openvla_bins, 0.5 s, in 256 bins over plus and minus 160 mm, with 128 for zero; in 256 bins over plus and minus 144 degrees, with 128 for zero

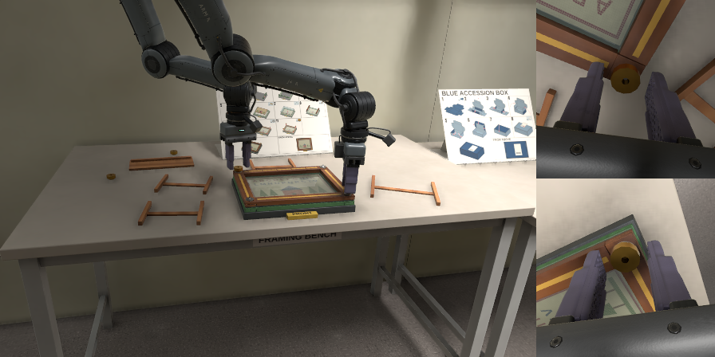R 212 17 1091, -3 93 37, -5 37 -93, 40. L -88 -44 1223, -2 93 37, -89 15 -43, 40. Base. Camera 485, 3 -93 -37

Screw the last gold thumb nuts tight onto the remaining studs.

129 89 112 128 128 128 109 130 89 112 128 128 128 109 128 128 128
